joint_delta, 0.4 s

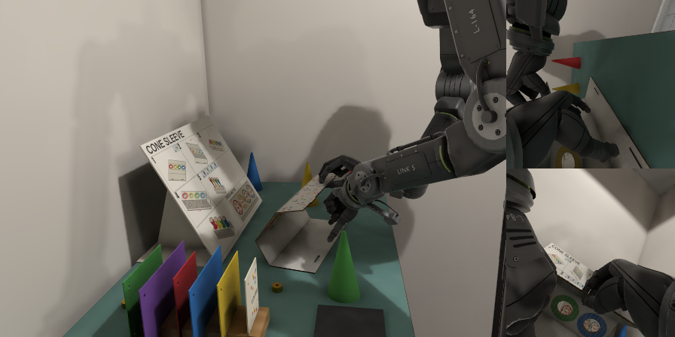R joints -7 18 -68 75 -115 -68 138, 319 -16 134, 83 25 -50, 52 1 86, 0, tips 11 33 104, 19 44 103, 5 45 104, -9 36 47, -19 35 42. L joints -23 21 -36 97 9 -16 -62, 286 62 56, 63 10 -77, -12 99 3, 45, tips 25 0 104, 13 -79 105, 5 -36 62, -8 -34 55, -18 -33 50. Torso joints 945. Base. Camera 45 951 440, 41 -87 -26, -91 -41 -5

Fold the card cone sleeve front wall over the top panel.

R500500501501505504500500t504520491i499496498m499485492r500500500l500500500 L496601548726639217550502t488502500i499500500m500500500r500500500l500500500 B500500500
